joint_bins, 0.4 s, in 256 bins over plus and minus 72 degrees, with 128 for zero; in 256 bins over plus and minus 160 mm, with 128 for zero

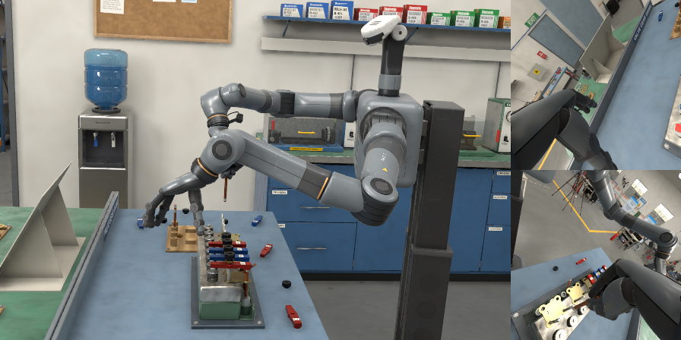R joints 82 29 -61 87 112 -73 -55, 500 132 300, 7 6 -100, -57 82 0, 0, tips 17 39 123, 24 55 124, 6 50 124, -13 41 58. L joints 2 66 15 101 67 -72 -14, 542 540 269, 5 16 -99, -96 26 -1, 96, tips 17 13 122, 29 -106 123, 6 -107 125, -18 -107 121. Torso joints 770. Base. Camera 222 1826 719, 11 -97 -23, -99 -13 5

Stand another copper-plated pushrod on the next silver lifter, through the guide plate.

130 113 122 126 128 130 121 2 128 128 128 128 128 128 128 128 128 128 128 128 129 129 128 128 128 127 129 255 128 128 128 128 128 128 128 128 128 128 128 128 124 128 128 128
